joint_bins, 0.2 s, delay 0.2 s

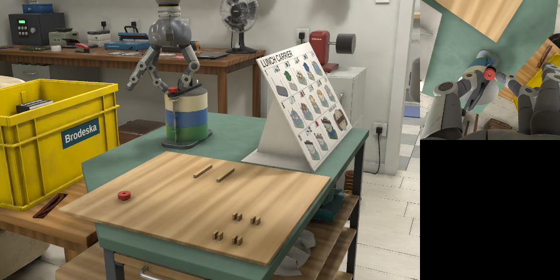R joints 10 58 20 57 -41 80 -45, 780 -1 182, 0 0 -100, 86 51 0, 27, tips 0 -28 176, 30 112 167, 0 22 178, -30 112 167. Torso joints 759. Base. Camera 59 1044 415, 48 -83 -30, -87 -50 -2

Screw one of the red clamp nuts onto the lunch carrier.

128 129 128 128 127 127 126 13 128 128 127 128 126 130 128 125 127 128 126 128 128 128 128 128
